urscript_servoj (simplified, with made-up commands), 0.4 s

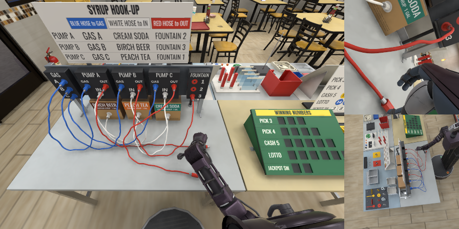R joints -2 15 -20 114 -30 -77 27, 438 -209 53, 9 -42 -90, 97 -17 18, 43, tips 13 12 105, 20 67 105, 5 67 105, -8 34 55, -18 33 50. Torso joints 725. Base. Head -9 49. Camera 127 -14 664, 65 -10 -75, -15 -99 0
servoj([-0.0289, 0.2575, -0.3474, 1.9848, -0.5204, -1.3520, 0.4787])
rq_move(119)
set_thumb([0.013, 0.012, 0.105])
set_index([0.020, 0.067, 0.105])
set_middle([0.005, 0.067, 0.105])
set_ring([-0.008, 0.034, 0.055])
set_little([-0.018, 0.033, 0.050])
set_torso([0.725])
set_base([0.000, 0.000, 0.0000])
set_head([-0.1518, 0.8484])

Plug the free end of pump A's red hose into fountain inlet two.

servoj([-0.0601, 0.2302, -0.2817, 1.8694, -0.5361, -1.2020, 0.4895])
rq_move(172)
set_thumb([0.013, 0.020, 0.105])
set_index([0.020, 0.058, 0.105])
set_middle([0.005, 0.058, 0.105])
set_ring([-0.008, 0.034, 0.056])
set_base([0.000, 0.000, 0.0002])
set_head([-0.1522, 0.8471])
